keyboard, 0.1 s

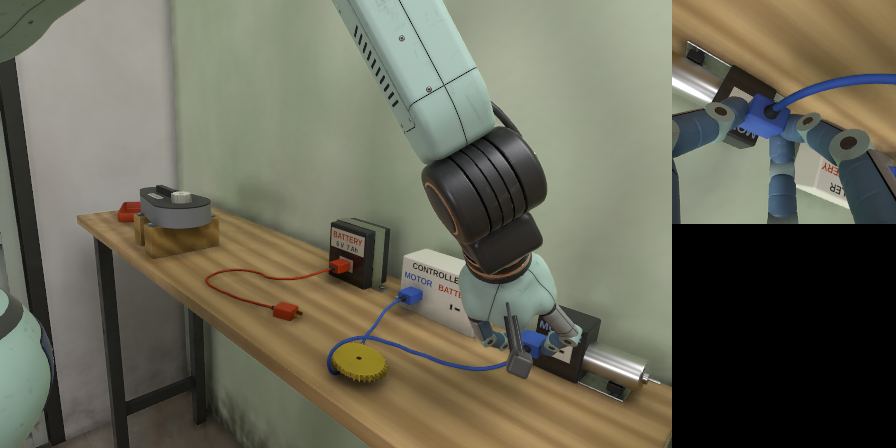R 224 257 481, 41 78 48, -76 0 65, 14, tips 0 -35 146, 5 1 147, -5 1 147. Base. Camera 335, 1 26 96, 100 -5 0

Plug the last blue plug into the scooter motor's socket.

> d6 f10 w4 e1 z16
